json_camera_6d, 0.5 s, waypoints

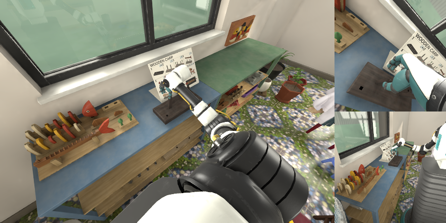R -5 -109 834, 2 65 76, -60 -60 53, 47, tips 15 15 125, 24 77 125, 7 78 126, -10 40 64, -21 38 57. Base. Head -43 49. Camera 740, 0 -65 -76
{"arm": {"position": [-0.005, -0.109, 0.834], "rotation": [-0.798, 0.465, -0.384, -0.603, -0.598, 0.529], "gripper": 0.047, "thumb": [0.015, 0.015, 0.125], "index": [0.024, 0.077, 0.125], "middle": [0.007, 0.078, 0.126], "ring": [-0.010, 0.040, 0.064], "little": [-0.021, 0.038, 0.057]}, "base": [0.000, 0.000, 0.000], "head": [-0.750, 0.855]}

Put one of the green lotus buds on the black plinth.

{"arm": {"position": [-0.188, -0.054, 0.797], "rotation": [-0.788, 0.469, -0.400, -0.616, -0.592, 0.520], "gripper": 0.048, "thumb": [0.015, 0.015, 0.125], "index": [0.023, 0.079, 0.125], "middle": [0.007, 0.078, 0.125], "ring": [-0.009, 0.040, 0.065], "little": [-0.021, 0.039, 0.059]}, "base": [0.000, 0.000, 0.000], "head": [-0.750, 0.855]}
